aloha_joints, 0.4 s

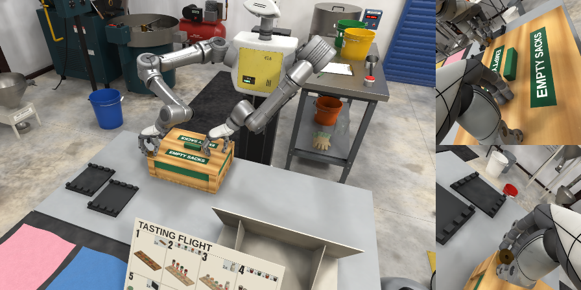R joints 75 55 -83 100 67 -106 148, 669 -334 130, 1 0 -100, 4 -100 0, 18, tips 16 32 134, 26 67 135, 6 66 135, -11 47 60. L joints 113 31 -133 104 -22 -5 142, 547 -74 129, 1 -1 -100, -44 90 -1, 49, tips 13 -18 134, 24 -83 135, 7 -83 135, -11 -84 131. Torso joints 714. Base. Camera 1509 256 918, -76 -25 -60, -33 94 2
[1.980, 0.537, -2.329, 1.819, -0.392, -0.090, 2.484, 0.47, 0.013, -0.018, 0.134, 0.024, -0.083, 0.135, 0.007, -0.083, 0.135, -0.011, -0.084, 0.131, 1.305, 0.963, -1.443, 1.746, 1.161, -1.857, 2.583, 0.18, 0.016, 0.032, 0.134, 0.026, 0.067, 0.135, 0.006, 0.066, 0.135, -0.011, 0.047, 0.060, 0.714, 0.000, 0.000, 0.000]

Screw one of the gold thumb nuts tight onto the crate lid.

[1.970, 0.541, -2.325, 1.823, -0.380, -0.100, 2.462, 0.46, 0.013, -0.019, 0.134, 0.024, -0.083, 0.135, 0.007, -0.083, 0.135, -0.011, -0.084, 0.131, 1.439, 0.892, -1.584, 1.569, 1.457, -1.860, 2.862, 0.04, 0.015, 0.050, 0.128, 0.024, 0.059, 0.132, 0.006, 0.058, 0.131, -0.011, 0.046, 0.060, 0.713, 0.000, 0.000, 0.000]
